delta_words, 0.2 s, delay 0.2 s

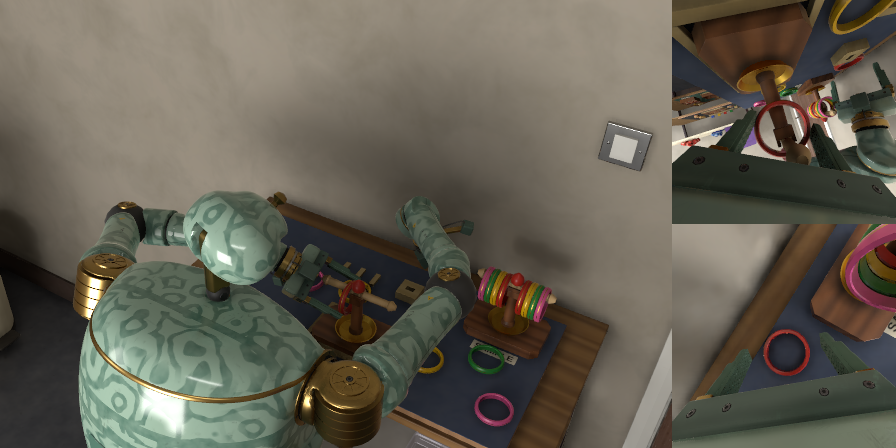R 301 1169 1334, 47 88 12, 23 1 -97, 96. L 55 1111 1197, 88 42 -24, 44 -50 75, 75. Base. Camera 2085, 2 61 79, 100 -3 0

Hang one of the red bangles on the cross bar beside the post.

R down 2 L left 3 up 1 away 1 tipaway 0 open 14 B500500500
